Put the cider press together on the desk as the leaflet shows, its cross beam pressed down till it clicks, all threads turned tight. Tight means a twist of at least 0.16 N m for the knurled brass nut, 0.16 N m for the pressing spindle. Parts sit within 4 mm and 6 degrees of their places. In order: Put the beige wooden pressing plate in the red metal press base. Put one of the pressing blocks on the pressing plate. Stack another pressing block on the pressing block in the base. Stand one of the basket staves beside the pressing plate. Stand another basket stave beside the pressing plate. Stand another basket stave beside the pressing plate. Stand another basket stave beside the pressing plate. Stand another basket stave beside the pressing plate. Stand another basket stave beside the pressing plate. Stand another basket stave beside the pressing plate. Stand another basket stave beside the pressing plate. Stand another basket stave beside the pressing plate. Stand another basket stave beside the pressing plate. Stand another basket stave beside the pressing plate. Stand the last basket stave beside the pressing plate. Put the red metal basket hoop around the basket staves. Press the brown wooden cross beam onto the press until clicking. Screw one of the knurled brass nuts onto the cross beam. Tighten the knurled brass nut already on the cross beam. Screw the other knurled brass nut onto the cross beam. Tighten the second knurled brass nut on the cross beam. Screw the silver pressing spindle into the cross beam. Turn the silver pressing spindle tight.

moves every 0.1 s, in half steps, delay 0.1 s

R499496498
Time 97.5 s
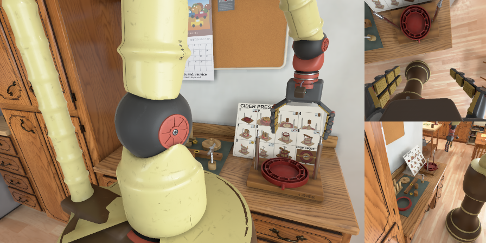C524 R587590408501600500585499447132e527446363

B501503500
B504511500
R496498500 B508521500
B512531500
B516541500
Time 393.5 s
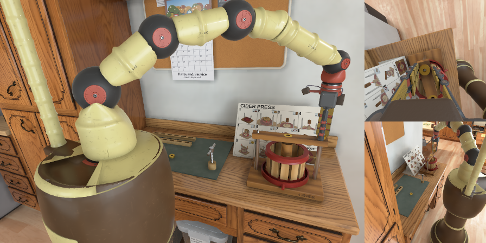C524 R630611445499600500450500413039e536501422

R496496498501392497500
R494496499501392497500
R496494500500392500500
R497496499500390500500
R497498499502390499500
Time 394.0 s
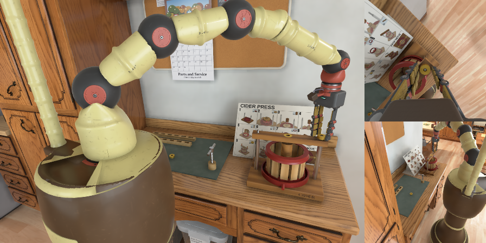C524 R630611445500600500545500411039e535500422

R496496498502392499500
R496494498502392499500
R496494498502392499500
R496496500501392497500
R496496500501392497500
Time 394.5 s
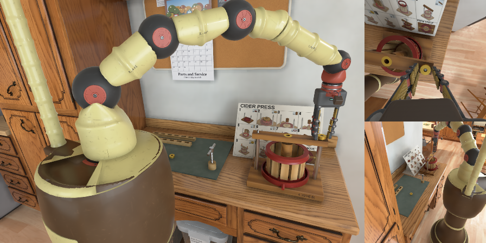C524 R630611445500600500599500490039e536500421

R496496500500390500500
R496496498500390500500
R496496498502392499500
R497494499502392499500
R496494500501392497500
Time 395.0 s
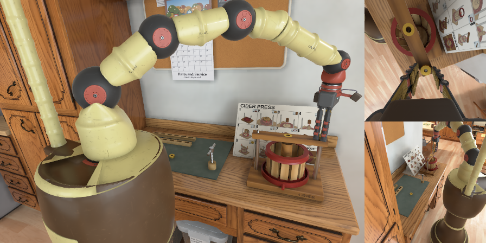C524 R630611445500600500562500578039e536501421

R496496500501392497500
R494496499502422499500
R496496498500466500500
hold
hold
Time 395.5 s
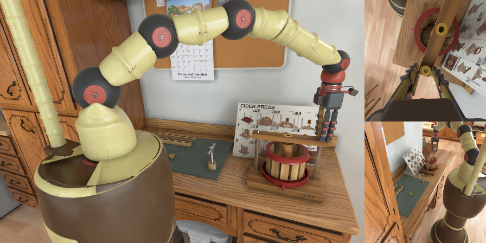C524 R630611445500600500502500600039e535500422

hold
hold
hold
R497498499
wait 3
R494494499500500500481
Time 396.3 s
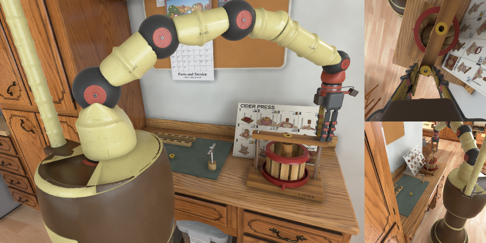C524 R630611445500600500503500600039e536501422

hold
hold
hold
R497496499
hold
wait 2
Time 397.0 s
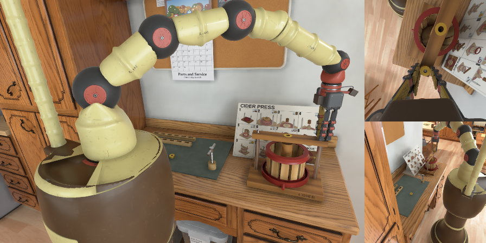C524 R630611446500600500503500600031e536501422

hold
hold
R496496498500512500500
R496496498500552500500
R496496498500590500500
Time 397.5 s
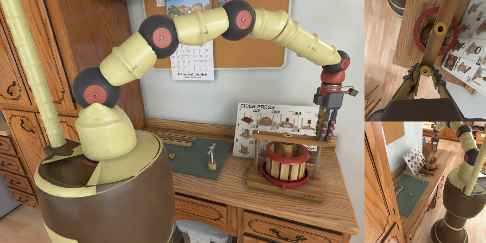C524 R630611446500600500506500600030e536501422

R496496498500608500500
R497496495498610501500
R497496495498610501500
R494496499500482500500
hold
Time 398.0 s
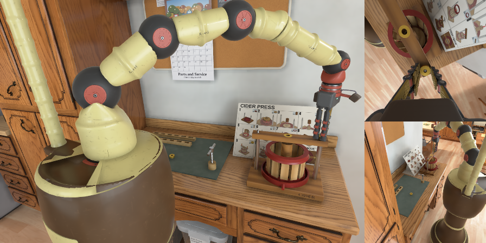C524 R630611446500600500582500557030e536501421

hold
hold
hold
R494496499499506498500
R494496499499514498500
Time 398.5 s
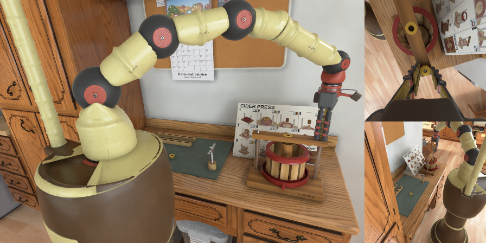C524 R630611446500600500564500577030e536500422

R494496499500520500500
R496496498500520500500
R496496498500520500500
R496496498500518500500
R496496498500512500500
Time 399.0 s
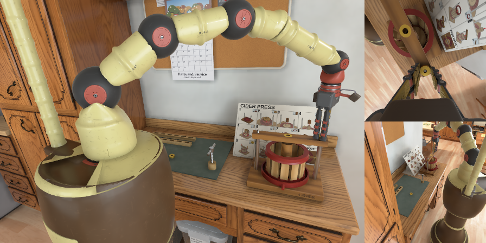C524 R630611446501600500575499566030e535500422

R496496498500508500500
hold
hold
R494496499500502500512
hold
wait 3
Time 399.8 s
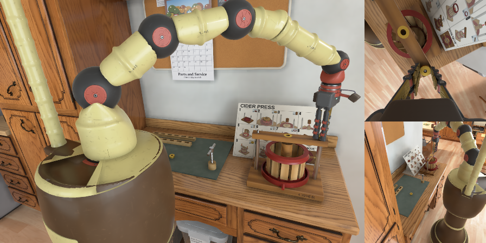C524 R630611446501600500577499563030e535500422

hold
hold
hold
R497492499
R497476499
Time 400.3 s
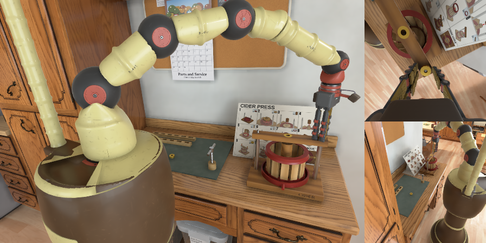C524 R630611446500600500578500563042e535500422

R493456500500498500508
R482436505500496500500
R467426512
R446432523
R423448533
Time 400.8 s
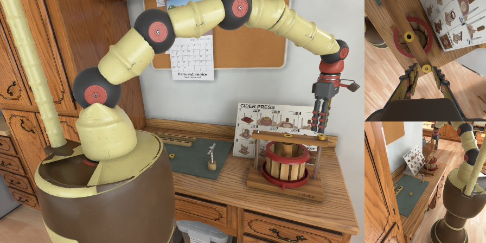C524 R627600447501600500577499564042e531491422

R406472539498498501500
R401490542
R399508543
R399518543501498502500
R399524543
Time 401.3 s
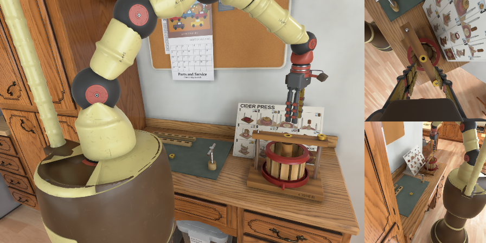C524 R604595457501600500576499565050e517473426

R401526542
R401528542
R401530542499498503500
R401532542
R403532541500498500500
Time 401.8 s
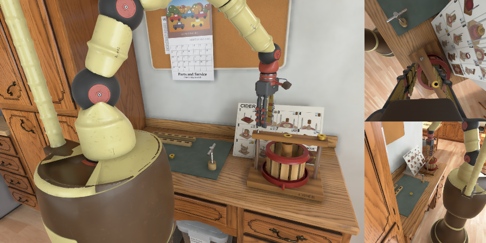C524 R579603469501600500575500566050e506467432

R402532539
R403530541501498502500
R403530541501498502500
R403530541
R401530542500498500500
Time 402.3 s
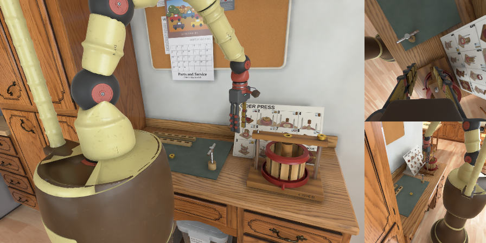C524 R556612479501600500574500567050e496465440

R401532542
R403532541501498502500
R404532540
R404532540501498502500
R406530542
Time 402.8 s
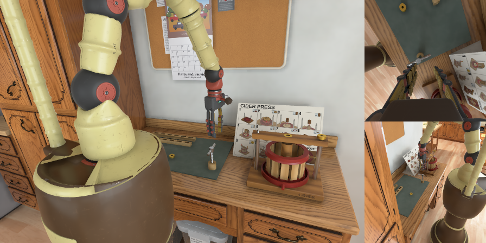C524 R528622492501600500573500568050e486466449

R404532540501498502500
R404534540
R404534540501498502500
R407536541
R409538540501498502500
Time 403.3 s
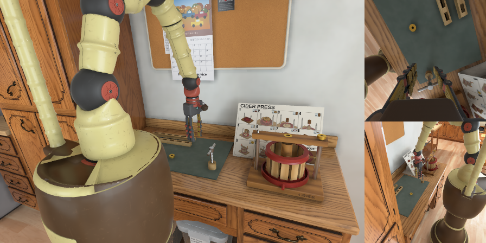C524 R503632504501600499572500569050e475470461

R411544538501498502500
R412548537
R417554537503498501500
R426562533503498501500
R439566527501498502500
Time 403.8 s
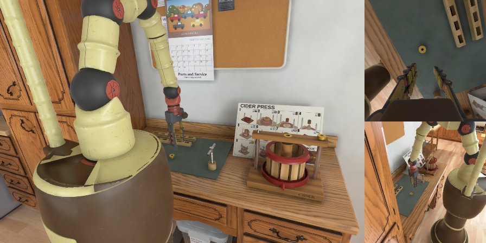C524 R479644515501600499571500570050e463480473

R457564518501498502500
R474554512
R488540503
R497522499
R501508497
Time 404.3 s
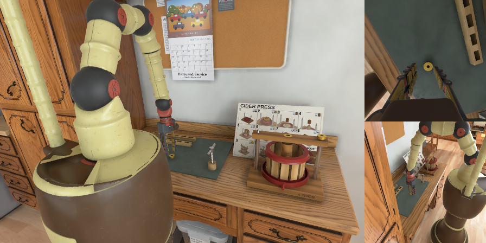C524 R468660520501600499570500571050e458493483

R502500499
hold
hold
hold
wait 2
R504498495
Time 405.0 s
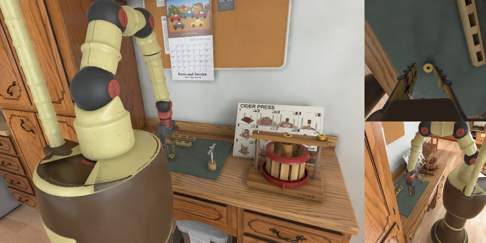C524 R468662520501600500570500571050e458495483

hold
hold
R502496499
hold
R502500499
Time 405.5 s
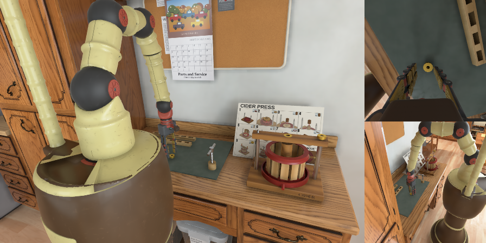C524 R469662519501600500570500571050e458495483

R505510504
R509520511
R507524507
R504518502
R501508497
